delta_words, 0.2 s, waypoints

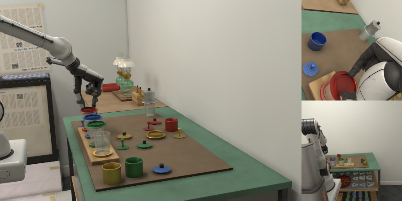R -291 347 1599, 3 100 -3, 65 1 76, 24, tips 21 35 177, 21 96 178, 9 64 89, -15 61 79, -31 59 72. Base. Camera 1270, -1 21 98, 100 3 0

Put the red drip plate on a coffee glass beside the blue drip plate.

R down 6 near 1 tipaway 0 close 15t501511498i502489497m500500500r500500500l501500500 B500500500
